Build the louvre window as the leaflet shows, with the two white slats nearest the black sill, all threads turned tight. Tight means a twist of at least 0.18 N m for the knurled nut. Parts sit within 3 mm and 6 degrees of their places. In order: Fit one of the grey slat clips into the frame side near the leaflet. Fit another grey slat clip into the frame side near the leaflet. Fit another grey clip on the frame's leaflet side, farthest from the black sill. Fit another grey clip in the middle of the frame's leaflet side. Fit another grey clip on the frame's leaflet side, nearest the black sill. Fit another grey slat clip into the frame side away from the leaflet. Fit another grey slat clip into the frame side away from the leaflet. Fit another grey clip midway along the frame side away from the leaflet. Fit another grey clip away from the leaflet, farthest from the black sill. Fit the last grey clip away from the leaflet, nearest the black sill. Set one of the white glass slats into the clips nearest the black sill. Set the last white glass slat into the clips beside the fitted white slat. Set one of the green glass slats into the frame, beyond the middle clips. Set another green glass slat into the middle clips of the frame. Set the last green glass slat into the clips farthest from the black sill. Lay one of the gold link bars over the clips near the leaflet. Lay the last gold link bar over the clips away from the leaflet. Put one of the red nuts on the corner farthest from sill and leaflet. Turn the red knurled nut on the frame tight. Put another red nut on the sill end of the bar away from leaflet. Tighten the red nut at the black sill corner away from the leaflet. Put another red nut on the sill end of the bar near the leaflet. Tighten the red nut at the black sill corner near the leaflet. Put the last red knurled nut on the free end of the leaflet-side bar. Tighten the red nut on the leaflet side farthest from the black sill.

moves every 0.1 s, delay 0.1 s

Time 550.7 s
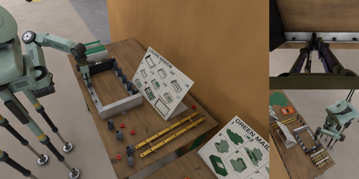C547 R419702460500600500546500411021e334643493

R500502500
hold
hold
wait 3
R500495500
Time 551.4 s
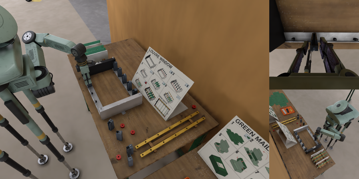C547 R419703460500600500546500411036e334643493

R500483500
R503470496499501500506
R509461486500503500500e518487502
R518463473500505500500e538491510
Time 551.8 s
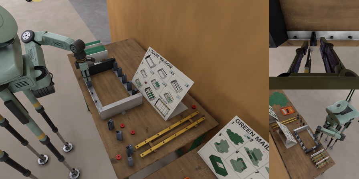C547 R419694459500600500545499411040e335641492

R526478459500508501500e556490513
R532492450500510501500e571493513
R535498445500510500500e582499510
R535499445499510500500e583500502
